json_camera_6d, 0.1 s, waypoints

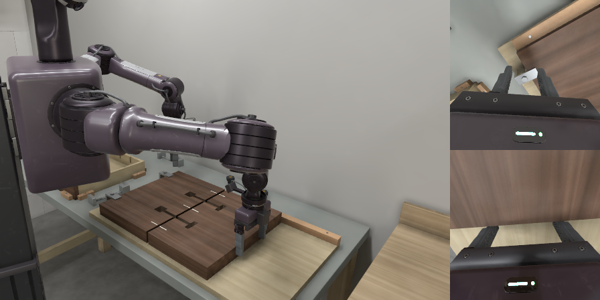R 75 264 1012, -3 94 34, 63 -25 73, 100. L -198 42 1384, -3 94 35, 29 34 -89, 46. Base. Camera 630, 3 -93 -35
{"right": {"position": [0.075, 0.264, 1.012], "rotation": [-0.772, -0.238, 0.589, 0.635, -0.250, 0.731], "gripper": 0.100}, "left": {"position": [-0.198, 0.042, 1.384], "rotation": [0.955, -0.077, 0.285, 0.294, 0.342, -0.892], "gripper": 0.046}, "base": [0.000, 0.000, 0.000]}

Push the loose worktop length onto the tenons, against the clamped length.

{"right": {"position": [0.072, 0.262, 1.014], "rotation": [-0.777, -0.244, 0.580, 0.629, -0.256, 0.735], "gripper": 0.100}, "left": {"position": [-0.202, 0.023, 1.482], "rotation": [0.855, -0.158, 0.494, 0.518, 0.319, -0.794], "gripper": 0.046}, "base": [0.000, 0.000, -0.001]}
